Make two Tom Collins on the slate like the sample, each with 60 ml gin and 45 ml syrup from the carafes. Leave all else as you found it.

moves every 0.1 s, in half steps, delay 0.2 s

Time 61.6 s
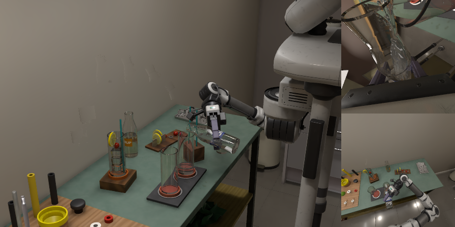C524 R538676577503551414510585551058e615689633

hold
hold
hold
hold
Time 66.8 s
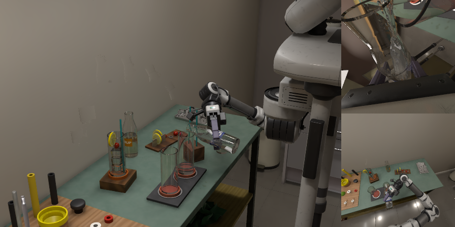C524 R538676577503551414510585551058e615689633

hold
hold
hold
hold
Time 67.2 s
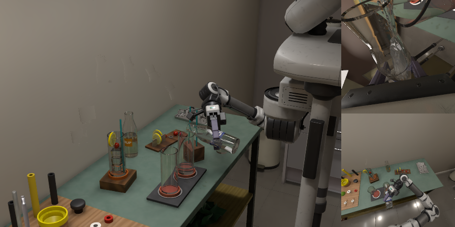C524 R538676577503551414510585551058e615689633

hold
hold
hold
hold
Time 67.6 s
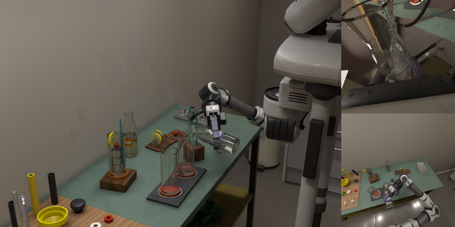C524 R538676577503551414510585551058e615689633

hold
hold
hold
hold
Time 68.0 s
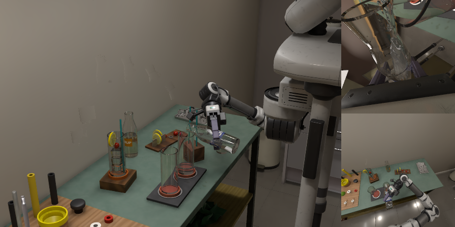C524 R538676577503551414510585551058e615689633

hold
hold
hold
hold
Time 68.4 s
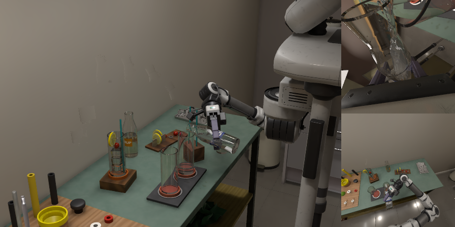C524 R538676577503551414510585551058e615689633

hold
hold
hold
hold
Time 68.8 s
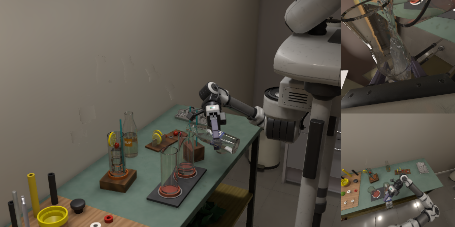C524 R538676577503551414510585551058e615689633

hold
hold
hold
hold
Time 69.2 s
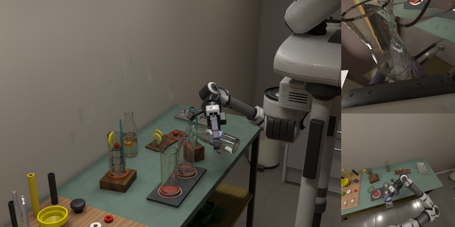C524 R538676577503551414510585551058e615689633

hold
R500496500498500496500
R502492500496500492500
R502490500494500490500
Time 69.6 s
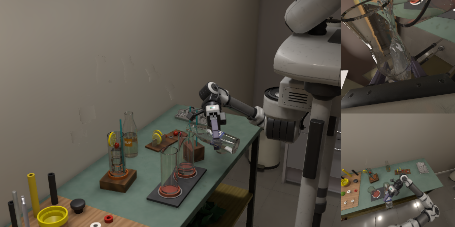C524 R538676577504550414511586551058e615689633

R500490500494500490500
R500488500494500490500
R500488500494500492500
R502492500496500494500
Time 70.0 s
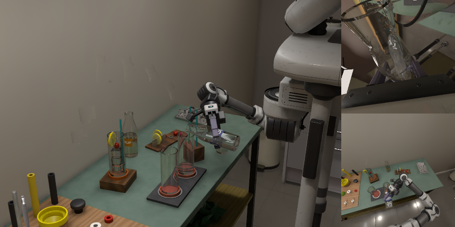C524 R538674577507547412517586547058e614688634

R500496500498500496500
hold
hold
R500504500504500506500
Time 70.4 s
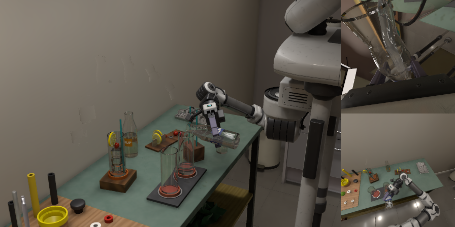C524 R538673576509545411520587546058e613687634

R500512502508500514500
R500518502512500520500
R498518502512500522500
R496518502512500522500
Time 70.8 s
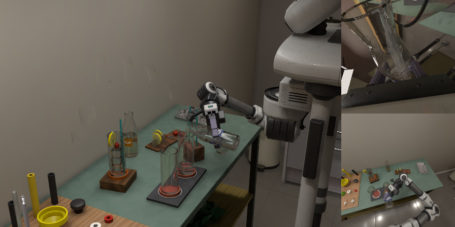C524 R538675577505550413513586550058e615689633

R496518502512500522500
R496518504514500524500
R494514504514500524500
R492512504514500522500
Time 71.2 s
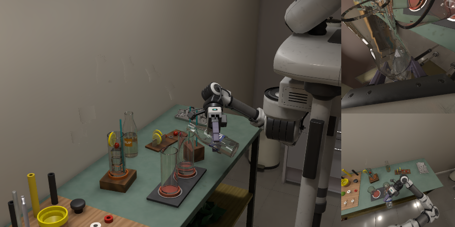C524 R537679577496557418498582557058e617692630

R492510506512500520500
R492508506510500518500
R494504504508502514500
R496502502504500508500
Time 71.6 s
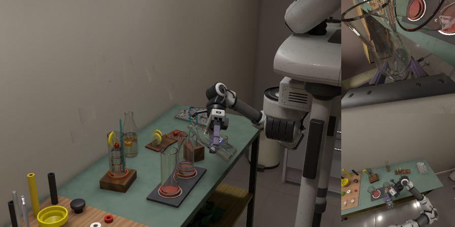C524 R536682578487563423486576564058e618695628

hold
R500498500500500500500
hold
hold
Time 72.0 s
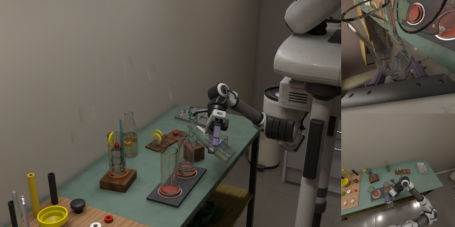C524 R535682578485564424484574566058e618696627

hold
hold
hold
hold
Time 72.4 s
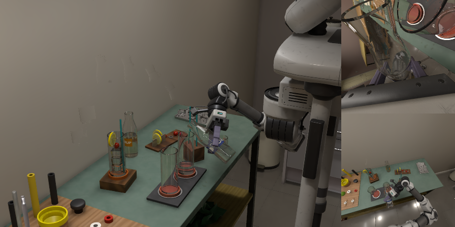C524 R535682578484564425484574566058e618696627

hold
hold
hold
R498496496502498500500
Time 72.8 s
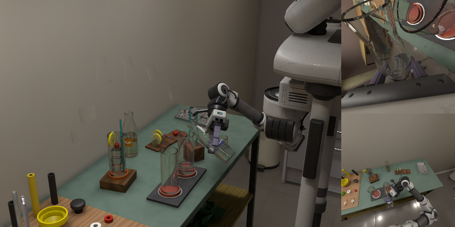C524 R535682578484564425484574566058e618696627

R494492492508496498500
R488486484514492496500
R484480478520488494500
R479482470524486494500
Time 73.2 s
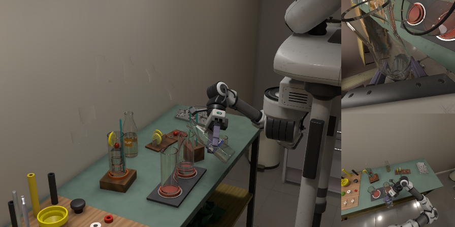C524 R534681577487568428483570569058e615692631

R475488465528484495500
R473500463528484493500
R473510463528484493500
R477520470526486493500
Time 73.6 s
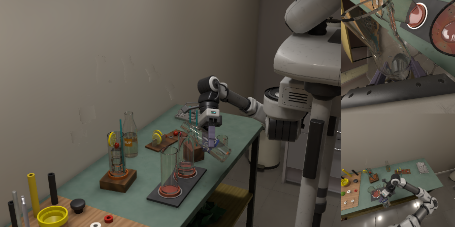C524 R529679570498581441477557579058e598676642

R480524476524488494500
R486520484518492496500
R492512488512494498500
hold
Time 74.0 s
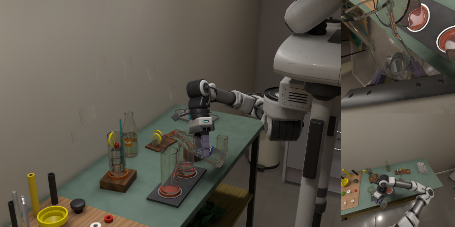C524 R525683565506590456472544585058e583667645

hold
hold
R504496500500500492500
R508492500500500484500e480492500
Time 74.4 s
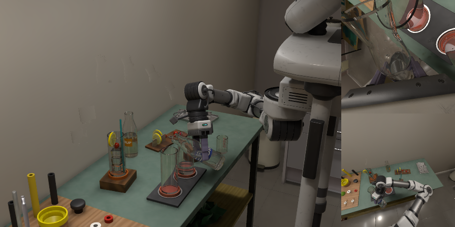C524 R524684564507590458471542586058e581666645

R510488500500500476500
R512486500501500472500
R512484502501498468500
R512480500501498468500e470454501
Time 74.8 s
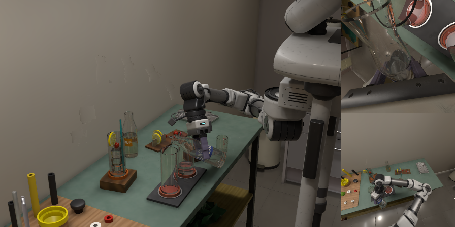C524 R526682564520589458478546586058e576663645

R510476500501500470500e476438502
R508474500503500470500e476444502
R504474500501500470500e472458497
R502476500501500472500e472456495
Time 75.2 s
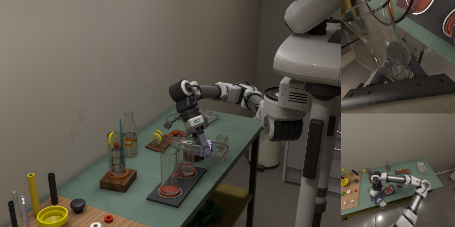C524 R529678564539582459488549587058e571653645

R502480500500500478500e482456496
R502486500500500484500e488460496
R500492500500500490500
R500494500
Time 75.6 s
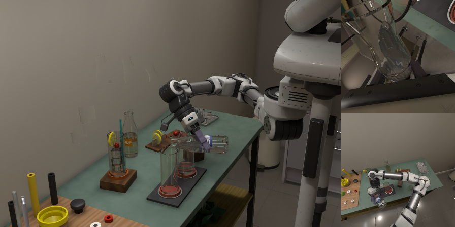C524 R529674564552575459496550587058e567644644

hold
R500496500500500498500
hold
R500496502500500498500
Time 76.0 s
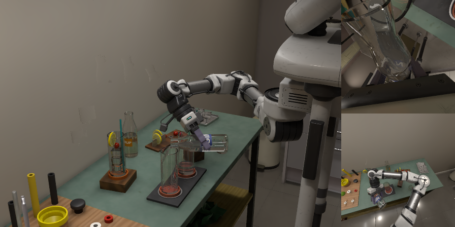C524 R529674564554574459497550587058e566643644

R500496500500500498500
R500496500
R500496500500500498500
R500496500500500498500
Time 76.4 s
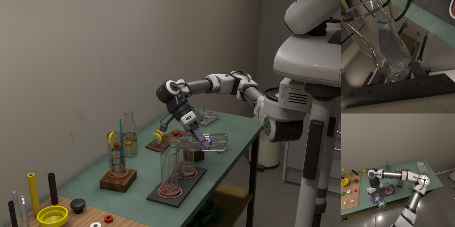C524 R529673564555573460498550587058e566643644

R500496500500500498500
R500498500
R500506500500500508500
R500514500500500516500
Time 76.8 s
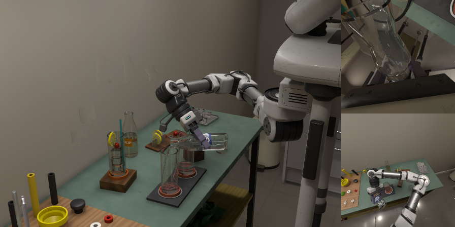C524 R529673564556572460499550587058e565643644

R500516500500500520500
R498512502500500516500
R498506500500500510500
R500502500
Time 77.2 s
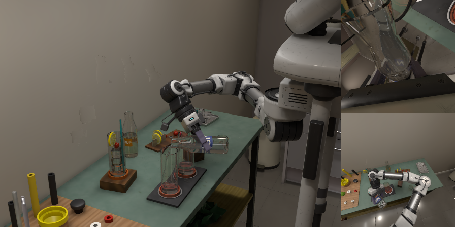C524 R529676564547578459493549587058e569645645

hold
hold
hold
hold
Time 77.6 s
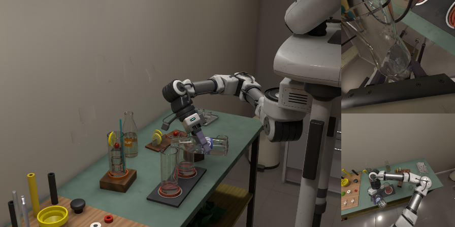C524 R529676564546579460492549587058e570645645

hold
hold
hold
hold
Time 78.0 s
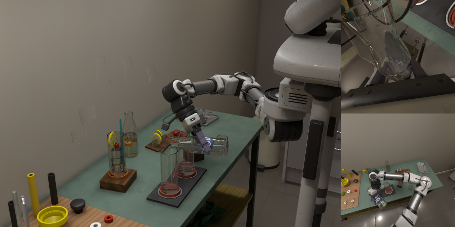C524 R529676564546579459492549587058e570645645

hold
hold
hold
hold
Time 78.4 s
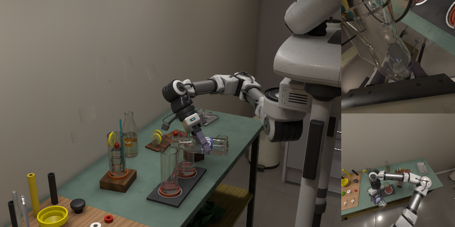C524 R529676564546579460492549587058e570645645

hold
hold
hold
hold
